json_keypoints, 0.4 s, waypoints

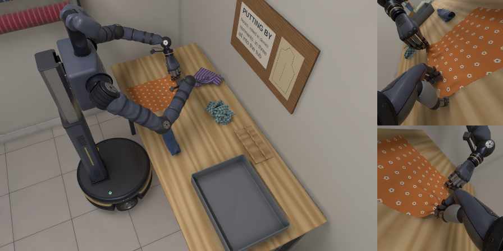R 539 -33 50, 8 1 -100, 0 100 1, 0, tips 15 44 125, 22 50 125, 5 50 126, -12 47 122, -28 49 109. L 553 170 20, 0 1 -100, 1 100 1, 51, tips 15 -14 124, 21 -79 126, 4 -80 125, -12 -79 122, -28 -82 109. Base. Camera 7 -1225 1414, 27 55 -79, 90 -43 1
{"right": {"points": [529.3, -34.5, 169.2, 539.1, -42.8, 49.5, 539.1, -22.8, 49.8], "thumb": [15.3, 43.9, 124.9], "index": [21.5, 49.7, 125.5], "middle": [5.4, 49.7, 126.3], "ring": [-12.4, 47.2, 121.6], "little": [-27.8, 49.3, 109.1]}, "left": {"points": [552.2, 169.1, 139.6, 552.8, 205.8, 20.0, 552.3, 135.1, 19.2], "thumb": [14.7, -13.7, 124.1], "index": [21.5, -79.2, 125.6], "middle": [4.4, -79.6, 125.3], "ring": [-12.2, -79.4, 122.0], "little": [-27.8, -81.7, 109.4]}, "base": [0.0, 0.0, 0.000]}

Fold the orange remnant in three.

{"right": {"thumb": [19.5, 80.5, 105.4], "index": [18.7, 28.3, 114.8], "middle": [4.9, 37.0, 119.1], "ring": [-12.4, 47.7, 121.5], "little": [-27.7, 49.6, 109.0]}, "left": {"points": [552.2, 169.5, 132.7, 552.8, 206.0, 13.1, 552.4, 135.7, 12.3], "thumb": [14.5, -13.6, 124.1], "index": [21.5, -79.0, 125.6], "middle": [4.1, -79.3, 125.8], "ring": [-12.6, -79.9, 122.1], "little": [-27.4, -81.6, 109.1]}, "base": [0.2, 0.0, 0.000]}
